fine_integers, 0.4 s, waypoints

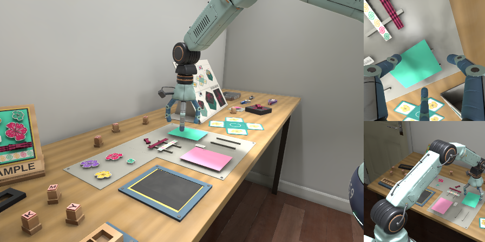R 571 -237 44, 4 0 -100, 38 -92 2, 104, tips 0 -61 147, 52 30 147, -52 30 147. Base. Camera 247 502 308, 38 -87 -31, -91 -41 2
57058,-23654,4441,30688,6133,579,10442,0,-6055,14686,5196,3020,14686,-5171,3041,14720,0,0,0

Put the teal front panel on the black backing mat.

57327,-23715,3790,30688,6135,577,11918,0,-6755,14686,5836,3394,14689,-5873,3342,14720,-9,3,0
